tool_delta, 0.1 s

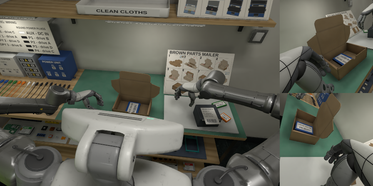R 248 689 642, 0 100 0, -71 0 70, 68, tips 12 9 134, 25 93 135, 7 94 135, -11 94 131. L -237 709 618, 44 89 -9, -52 17 -83, 27, tips 15 -29 134, 25 -72 136, 7 -72 135, -11 -74 132. Base. Camera 1661, 0 70 72, 100 0 0

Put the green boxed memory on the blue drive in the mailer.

R453473501500500510501t499499500i500500500m500500500r500500500 L500500500500500500499t500499500m500500500r500500500
